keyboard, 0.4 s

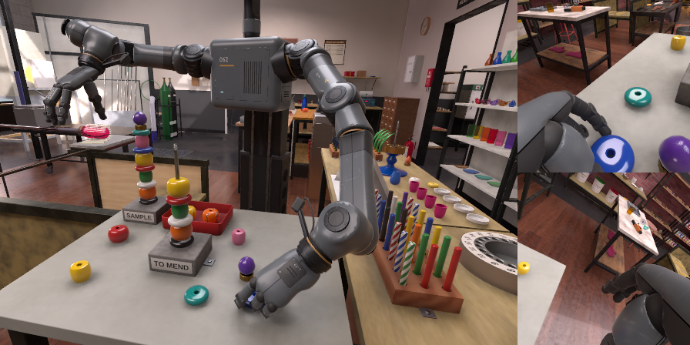R -473 93 730, 0 100 0, -43 0 -90, 96, tips 17 -13 122, 29 106 123, 6 107 125, -18 107 121. L 8 387 417, -30 87 40, 72 -7 69, 31, tips 16 -13 124, 26 -77 125, 6 -44 65, -13 -42 57. Camera 401, 1 31 95, 100 -3 0

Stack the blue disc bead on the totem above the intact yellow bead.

L> a6 r53 w3 x15 middle 0 -1 0 ring 0 -1 -1
